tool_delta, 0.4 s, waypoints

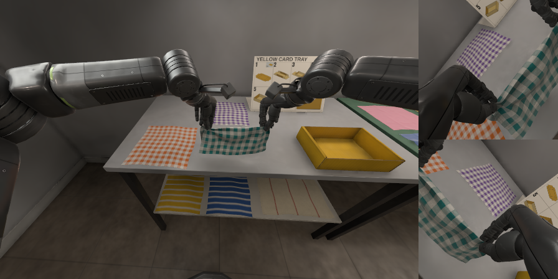R 191 285 394, 1 100 0, -29 0 96, 0, tips 16 39 125, 22 53 126, 7 53 127, -13 47 121, -28 49 109. L -7 286 403, -1 100 0, -39 0 -92, 0, tips 16 -39 124, 21 -51 126, 4 -50 125, -12 -47 122, -28 -49 109. Base. Head 3 32. Camera 1273, -1 66 75, 100 1 0

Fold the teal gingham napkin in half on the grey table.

R501496493500501499501t505541478i497477489m498485492r500501501l500500500 L501504494500501499500t504464480i497522490m501509495r500499500l500499500 B500500500 E502500
